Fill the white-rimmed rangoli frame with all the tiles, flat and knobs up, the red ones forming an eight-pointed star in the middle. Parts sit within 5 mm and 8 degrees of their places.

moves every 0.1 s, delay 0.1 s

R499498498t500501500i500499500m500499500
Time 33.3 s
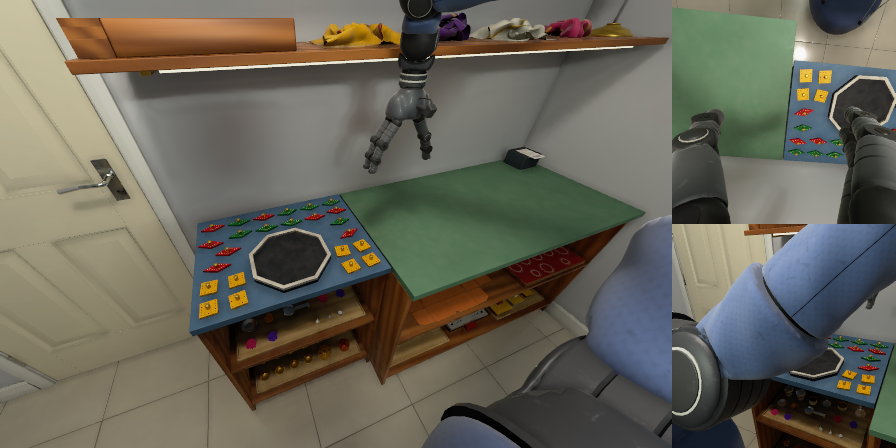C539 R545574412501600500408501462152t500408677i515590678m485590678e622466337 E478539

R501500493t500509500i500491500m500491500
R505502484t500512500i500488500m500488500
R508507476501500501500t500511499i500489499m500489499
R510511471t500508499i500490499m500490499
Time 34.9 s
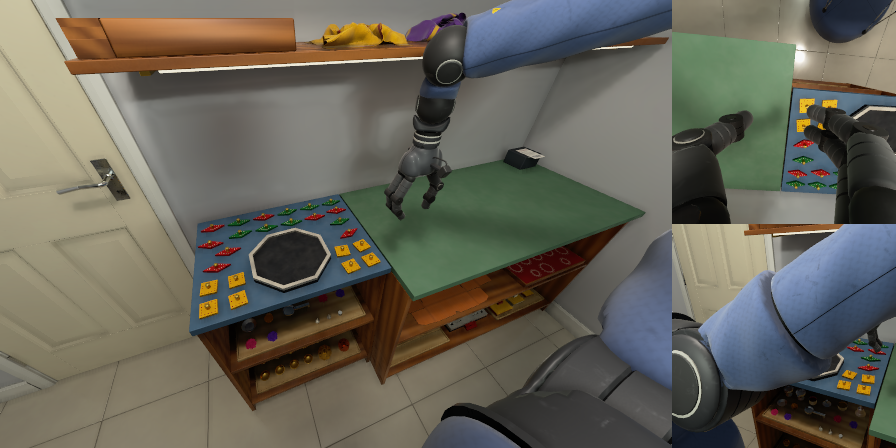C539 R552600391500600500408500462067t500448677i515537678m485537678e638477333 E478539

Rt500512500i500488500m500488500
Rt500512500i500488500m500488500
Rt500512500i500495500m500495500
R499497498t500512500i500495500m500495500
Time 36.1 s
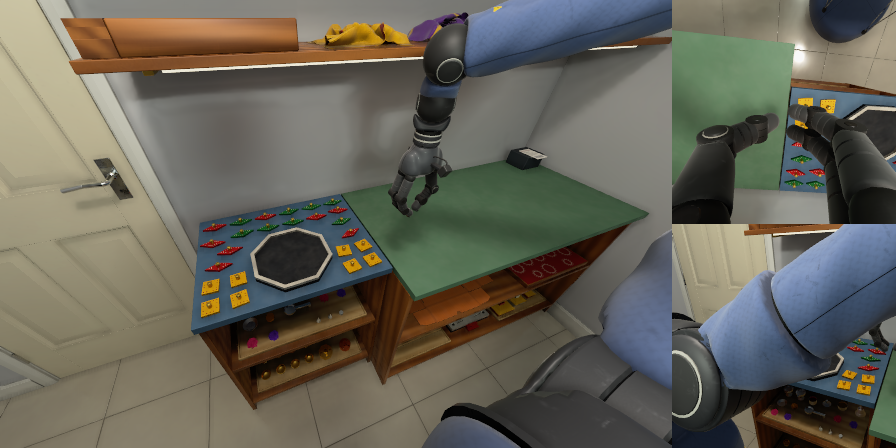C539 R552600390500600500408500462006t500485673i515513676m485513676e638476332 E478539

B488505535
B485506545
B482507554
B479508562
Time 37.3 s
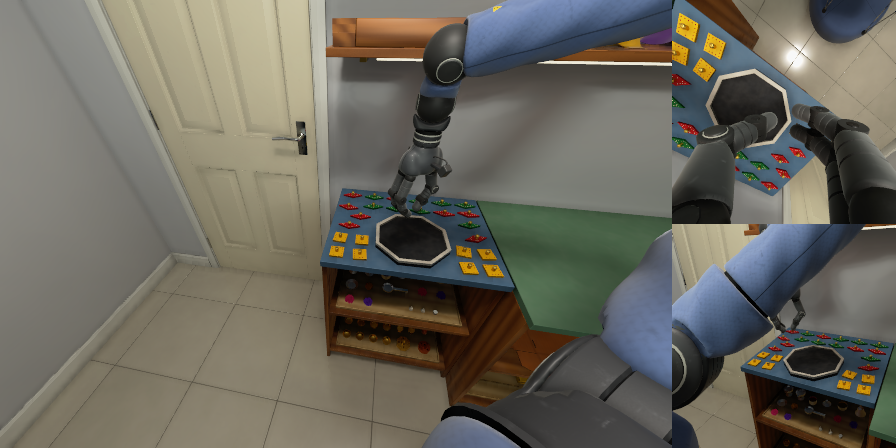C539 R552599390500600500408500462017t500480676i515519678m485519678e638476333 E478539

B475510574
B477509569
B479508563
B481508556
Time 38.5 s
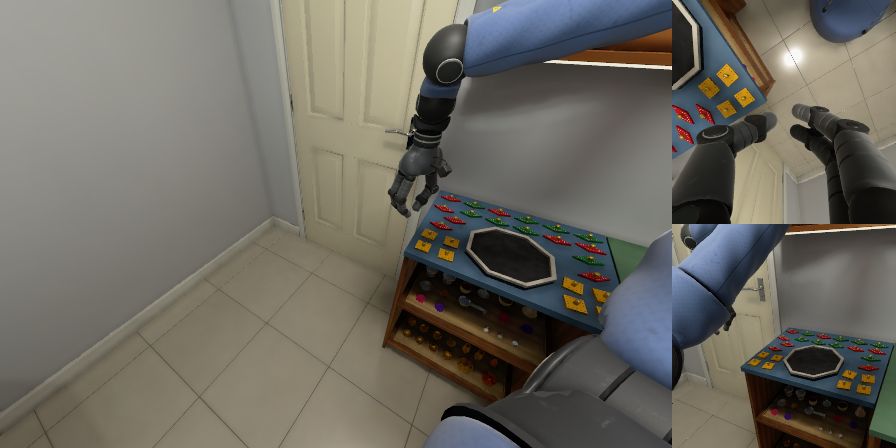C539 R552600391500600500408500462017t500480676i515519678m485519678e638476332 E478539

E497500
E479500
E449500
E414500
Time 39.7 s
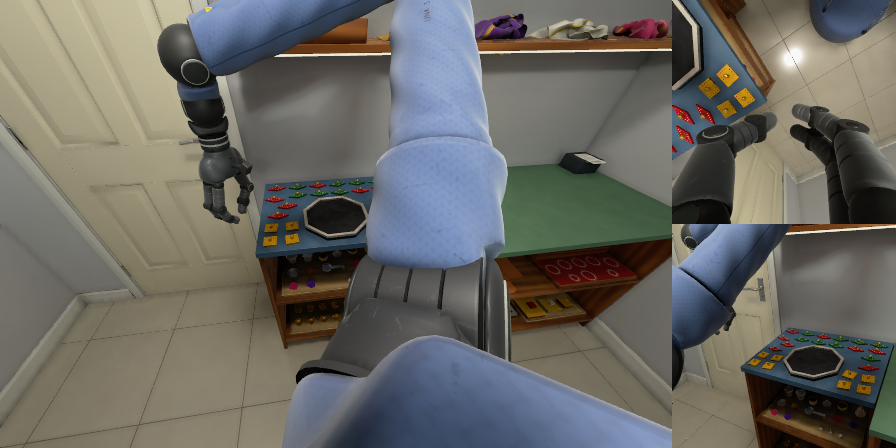C539 R433599385500600500456500410017t500480676i515519678m485519678e536476397 E437539

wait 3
R500500499
R500504499e500508502
R501510498e501514501
R501517498e501521501
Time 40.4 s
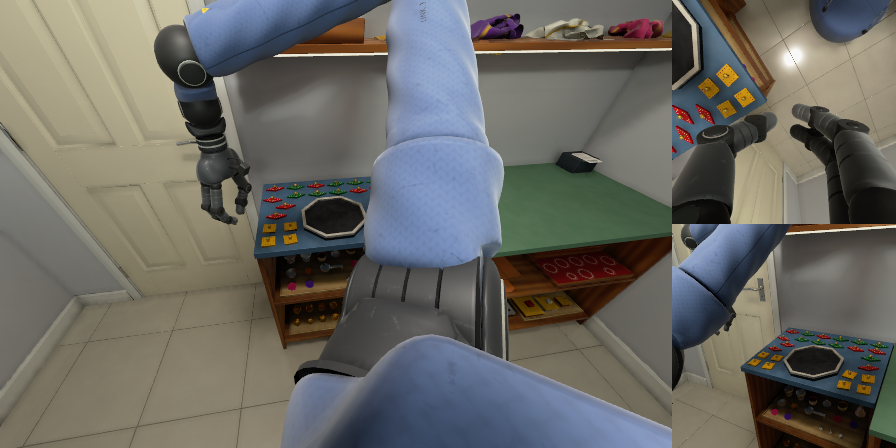C539 R432600385500600500456500410017t500480676i515519678m485519678e535477398 E436539

R501522499e500525502
R500526499e499527504
R500523499e499525503
R500520498e500524502
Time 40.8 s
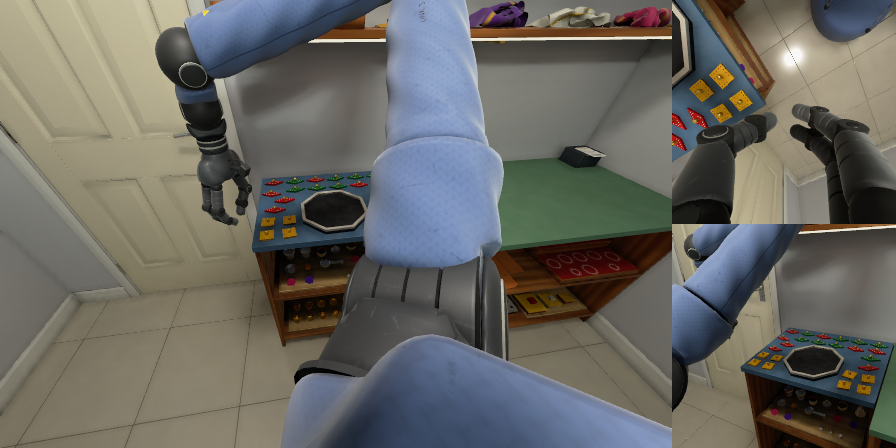C539 R433601385500600500456500410017t500480676i515519678m485519678e535477398 E436539

R501518498e501524501
R501519498e501524501
R501520499e501525502
R500520499e500524502
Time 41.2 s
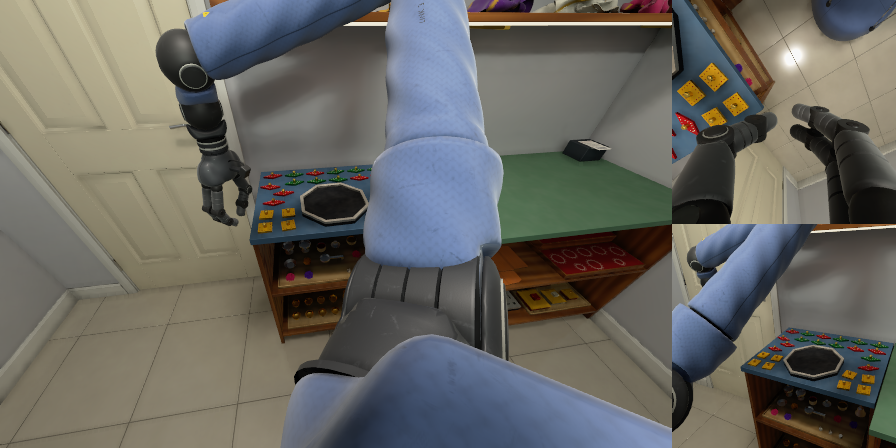C539 R433601384500600500456500410017t500480676i515519678m485519678e535477398 E436539

R500518499e501523501
R500519498e500524501
R501520498e501525502
R501518499e501523501
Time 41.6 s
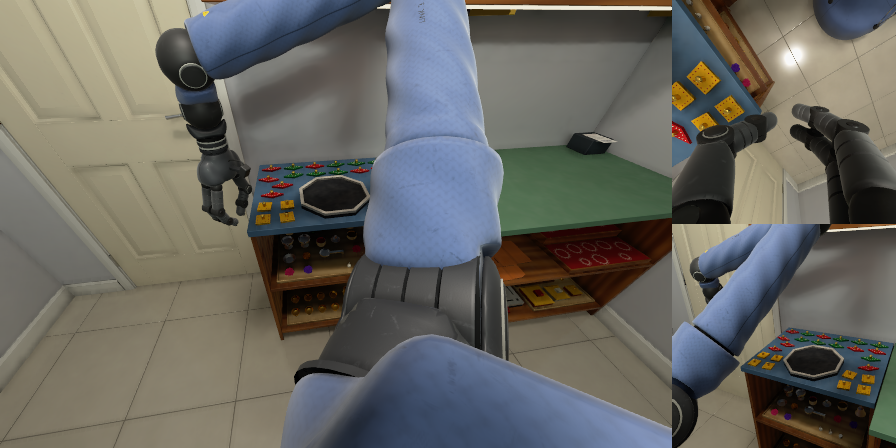C539 R433601385500600500456500410017t500480676i515519678m485519678e535477398 E436539

R500513499e502521500
R500506499e502513500
Re501506501
hold
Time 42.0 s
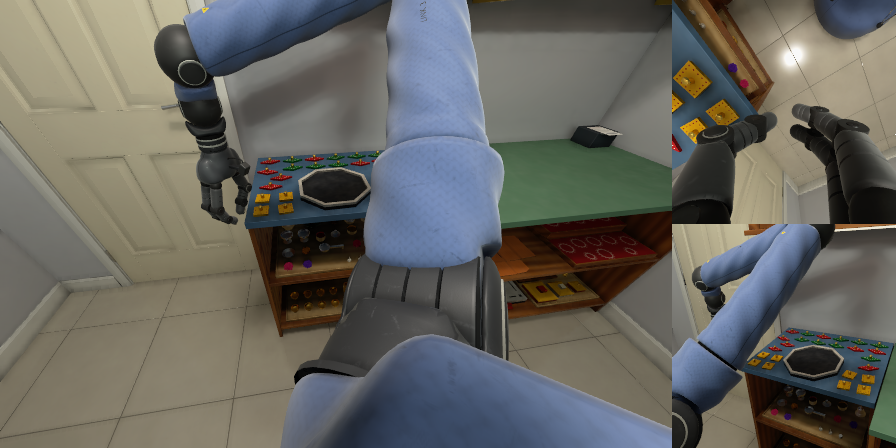C539 R433599384500600500456500410017t500480676i515519678m485519678e535476397 E436539

hold
hold
R501506502
R501511507
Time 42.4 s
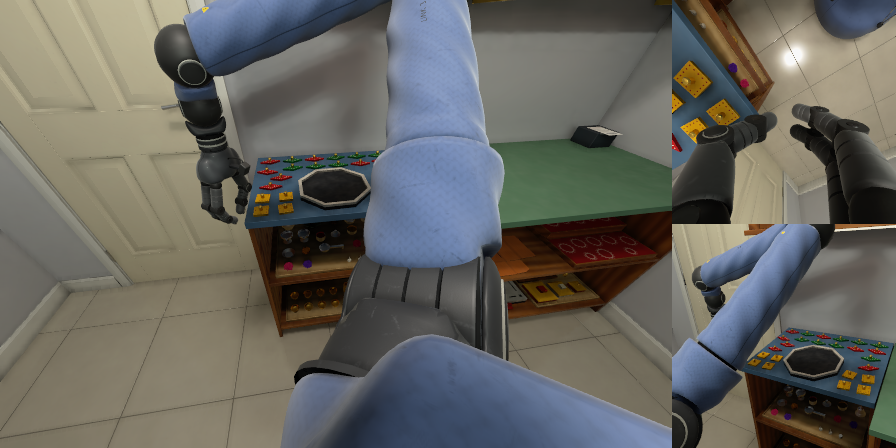C539 R433600385500600500456500410017t500480676i515519678m485519678e535476398 E436539

R502510517
R502505526
R503502537
R504500545
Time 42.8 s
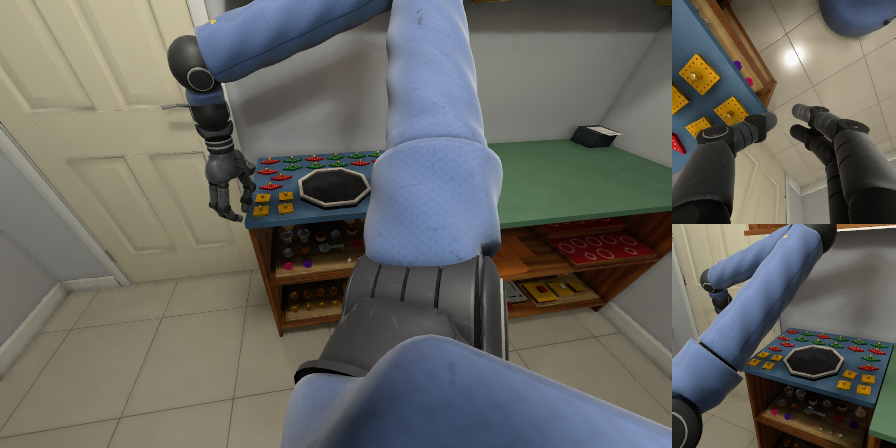C539 R433604394500600499456499410017t500480676i515519678m485519678e536479399 E436539

R505499550
R504498552
R503498553
R504498554
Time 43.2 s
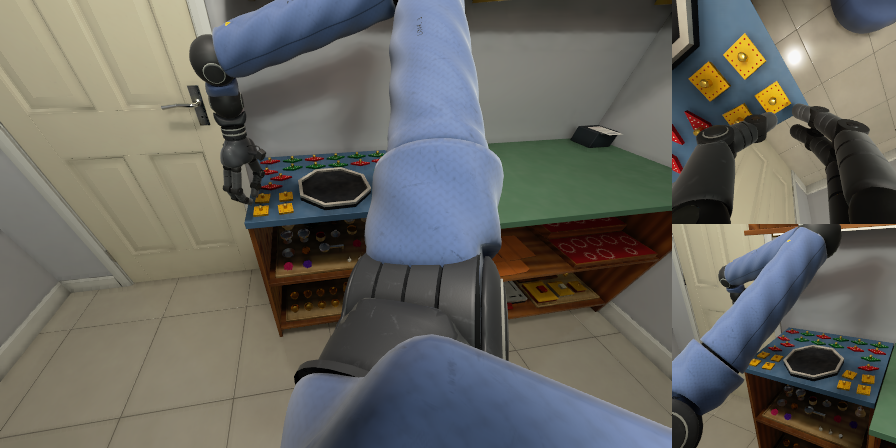C539 R435604415500600498456499410017t500480676i515519678m485519678e538482401 E436539

R504498554
R504498553e491507505
R504499549502500500500
R504501543
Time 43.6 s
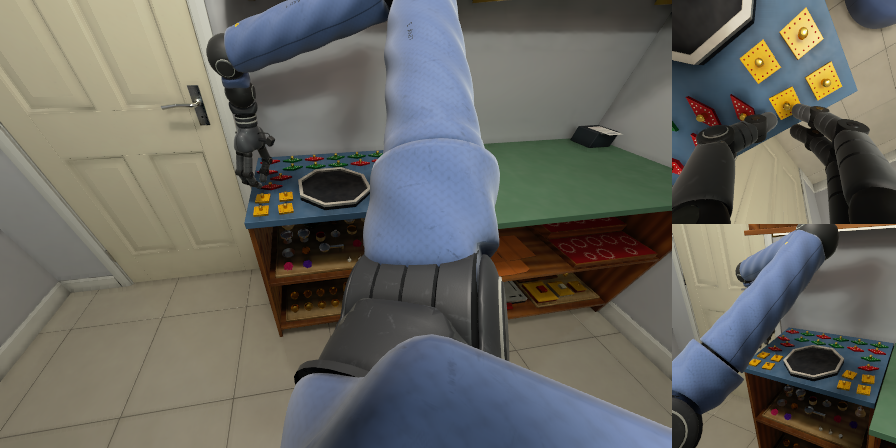C539 R436604438500600498456499410017t500480676i515519678m485519678e536484402 E436539

R502503533
R501505523
R501505513
R501503506
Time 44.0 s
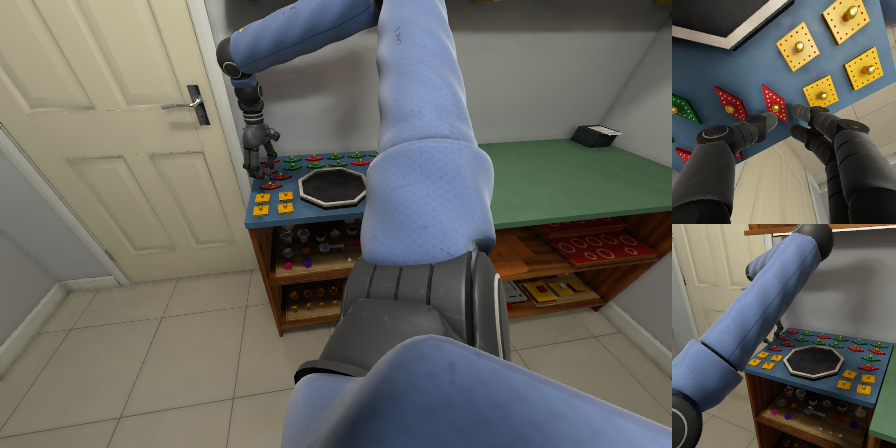C539 R437606451500600499456499410017t500480676i515519678m485519678e531485403 E436539

hold
hold
hold
hold
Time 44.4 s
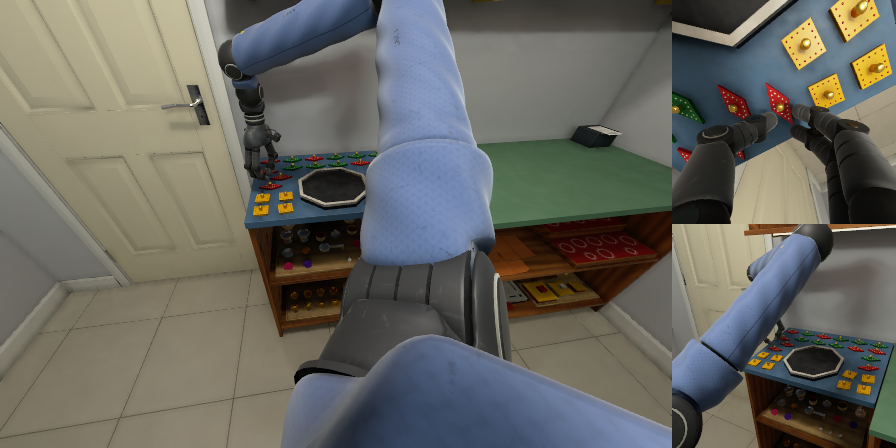C539 R437607452500600500456500410017t500480676i515519678m485519678e531486404 E436539

hold
hold
hold
R500498498
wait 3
R502506501
R503513503
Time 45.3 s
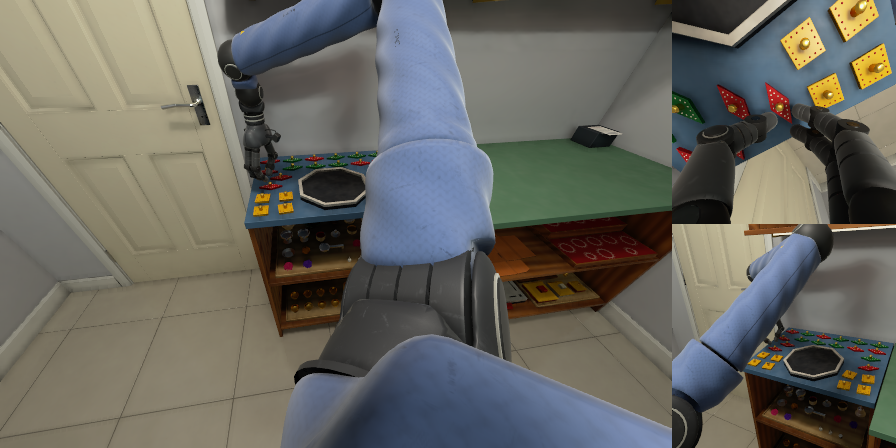C539 R437607452500600500456500410017t500480676i515519678m485519678e531486404 E436539

R502514503500499500500
R501509502t500503500i500496500m500496500
R501506500t500504500i500495500m500495500
R501506499t500504500i500495500m500495500
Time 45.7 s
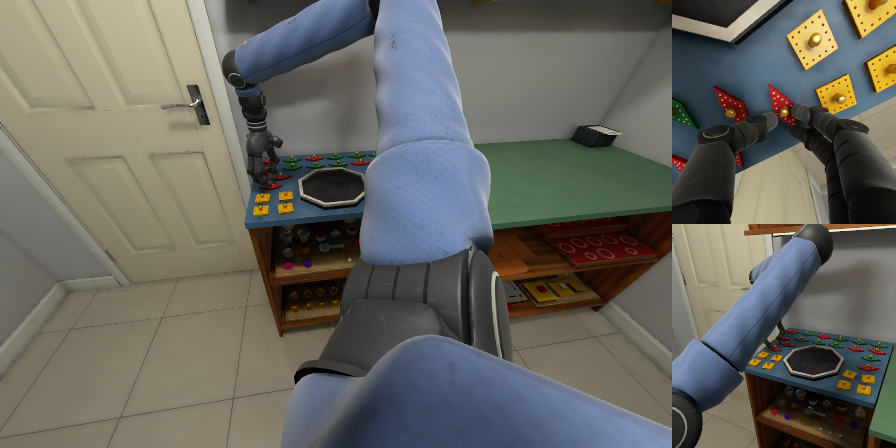C539 R438613454500600500457500410015t500481676i515518678m485518678e530488405 E436539

R500504498t500504500i500495500m500495500
R500502499t500504500i500495500m500495500
R500500499t500499500i500495500m500495500
R501500499t500499500i500500499m500495500
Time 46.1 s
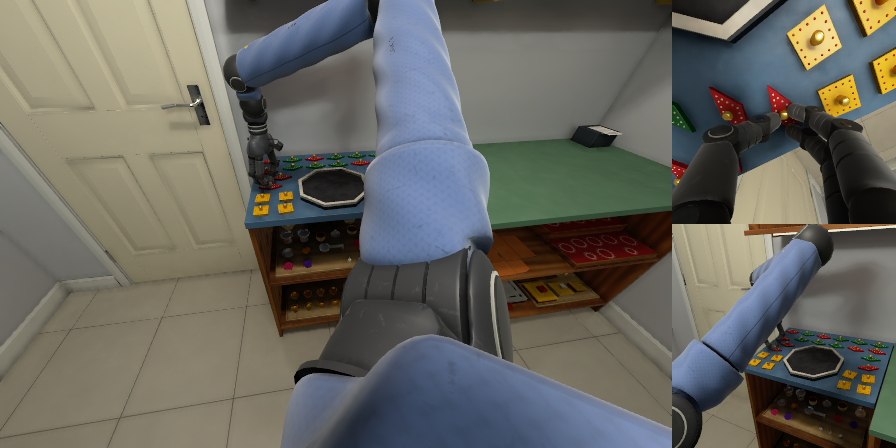C539 R438615454500600500457500410006t500485677i515514679m485512678e530489406 E436539

R501502499t500502499i500498499m500499499
R501503499t500505499i500498499m500499499
R501503499m500501500
Rm500500499
R501503499
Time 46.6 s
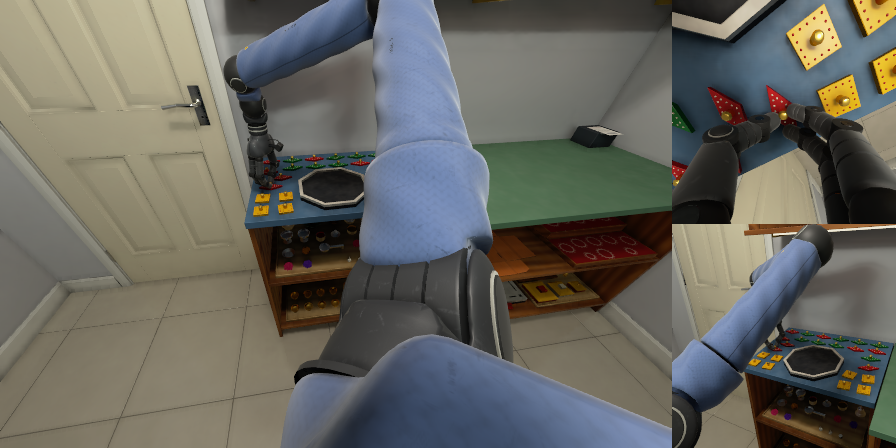C539 R438616454500600499457500410005t500484677i515513678m485509677e530490406 E436539

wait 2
R501497499
R502490499
R504479498501503501500
R508471497501507500500i500496499m500500501
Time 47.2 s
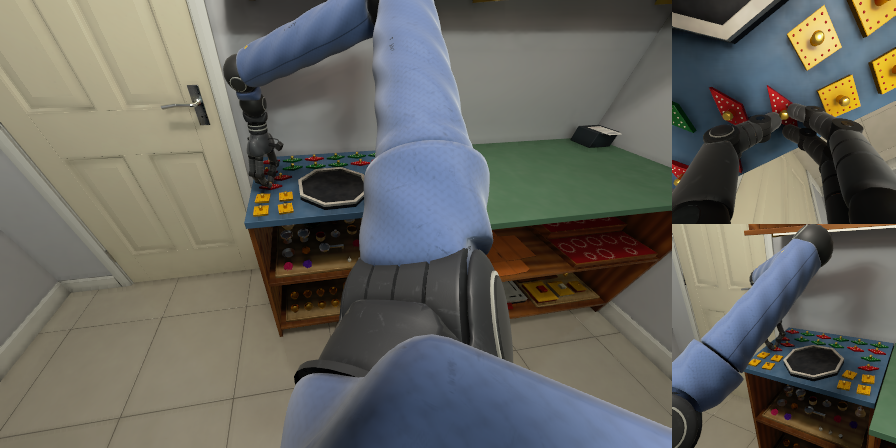C539 R438614454500600499457500410004t500485677i515514678m485509676e530489405 E436539

R515472496500512500500
R523479496500516500500
R532487495500518500500
R539492494499518499500e531499494
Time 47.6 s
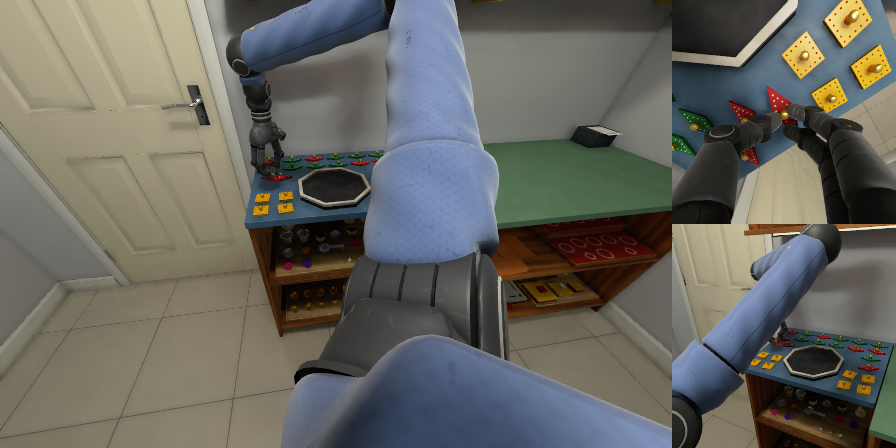C539 R444604453499600500443500418004t500485677i515514678m485509677e539487404 E436539

R542496493499519499500e534500493
R543496493500519499500e535499491
R545498493500518499500e531489485
R546498493500518499500e528482480
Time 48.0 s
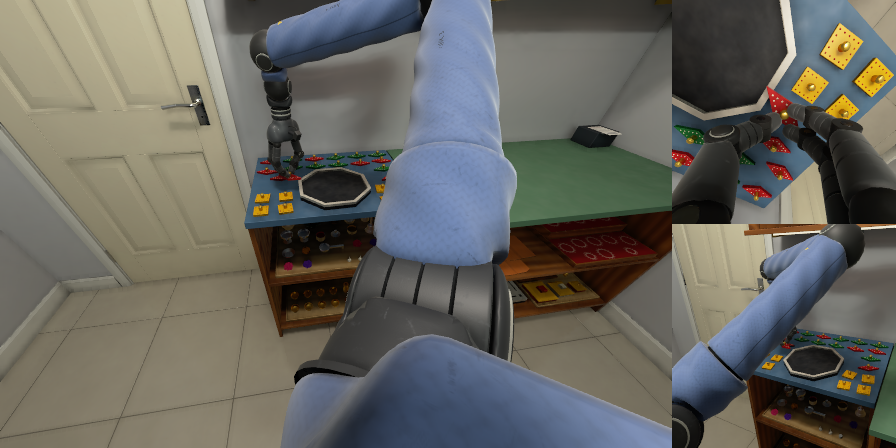C539 R461603451499600500423500437003t500485677i515514678m485509677e555488400 E436539

R546498492500519499500e527484480
R547498493499519500500e527486480
R547498493499519500500e530493482
R546498493500519499500e533501485
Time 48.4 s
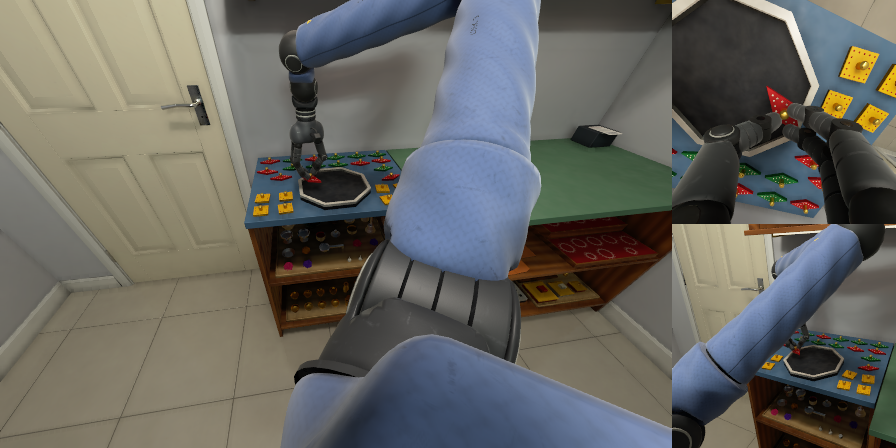C539 R480603448499600500408499460003t500485677i515514678m485509677e569480391 E436539

R543499493500519499500e531505487
R538498494500519499500
R530501495500517499500
R521504496499514499500
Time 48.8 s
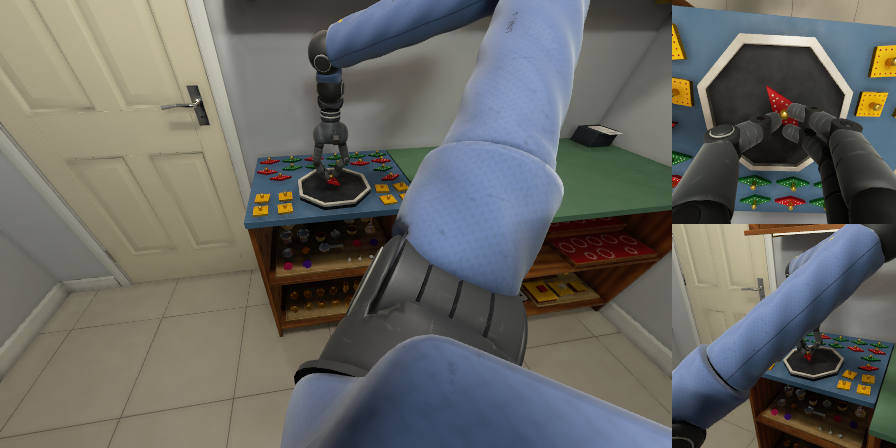C539 R498603446499600500401499487003t500485677i515514678m485509677e583480384 E436539

R512509497499510499500
R506511498500506500500
R503509499500503500500
R501505499
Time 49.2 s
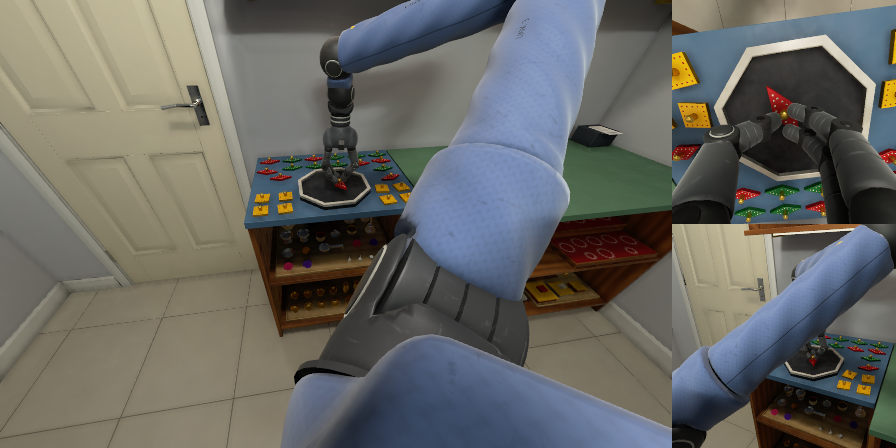C539 R504607445500600500400500503003t500485677i515514678m485509677e588483383 E436539

hold
hold
R501498499
hold
